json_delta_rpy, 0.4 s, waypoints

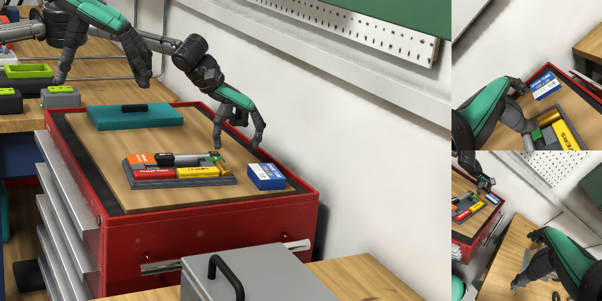R 328 -260 317, 0 0 -100, 100 0 0, 96, tips 15 -12 123, 21 106 124, 4 106 125, -13 107 122, -28 104 102. L 654 59 88, 3 -1 -100, -100 0 -3, 66, tips 15 -6 125, 24 -87 125, 7 -87 125, -10 -41 66, -21 -39 59. Base. Camera 223 -1207 570, 29 89 -35, 96 -28 8

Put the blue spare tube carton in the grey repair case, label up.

{"right": {"position": {"x": 0.1, "y": -0.5, "z": -0.1}, "thumb": {"thumb_x": -0.1, "thumb_y": 0.0, "thumb_z": 0.0}}, "left": {"position": {"x": 56.5, "y": -31.9, "z": -11.6}, "rotation": {"roll": 0.3, "pitch": 1.9, "yaw": -0.3}, "grip": 0.70, "thumb": {"thumb_x": 0.1, "thumb_y": 0.4, "thumb_z": 0.0}, "index": {"index_x": 0.0, "index_y": -0.2, "index_z": 0.0}, "middle": {"middle_x": 0.0, "middle_y": -0.2, "middle_z": 0.0}, "ring": {"ring_x": 0.0, "ring_y": 0.0, "ring_z": 0.1}, "little": {"little_x": 0.9, "little_y": 0.2, "little_z": 0.2}}, "base": {"forward": 0.1, "left": -0.1, "turn_left": 0.0}}
